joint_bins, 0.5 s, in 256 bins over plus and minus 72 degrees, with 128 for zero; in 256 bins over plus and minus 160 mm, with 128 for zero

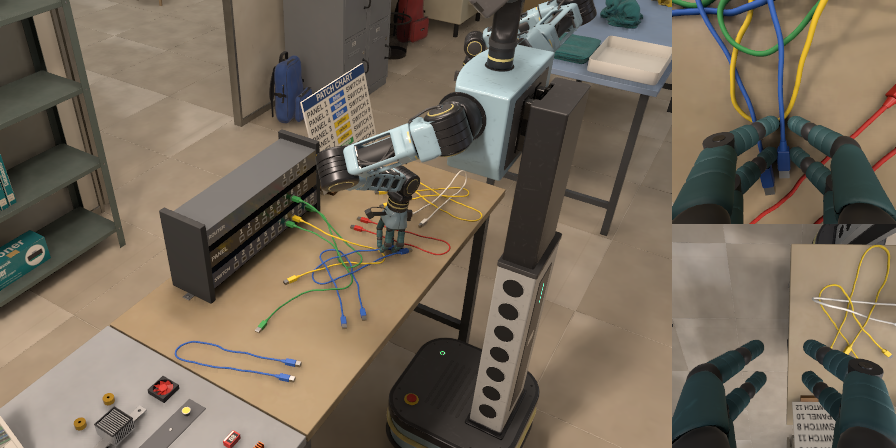R joints 42 118 -66 134 92 -62 -69, 272 -422 235, 0 0 -100, 0 100 0, 37, tips 19 -27 131, 19 27 131, -19 27 131, -19 -27 131. L joints 65 25 -124 114 42 -73 -116, 270 101 21, 12 13 -98, 72 -69 -1, 8, tips 18 11 131, 19 -13 131, -19 -14 131, -19 13 132. Torso joints 825. Base. Camera -419 1483 1219, 43 -69 -59, -85 -53 0

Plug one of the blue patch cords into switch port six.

128 128 128 128 128 128 128 86 128 128 128 128 128 128 128 128 128 128 128 128 128 128 128 128 128 128 128 1 128 122 128 128 133 128 128 127 128 128 129 128 128 128 128 128
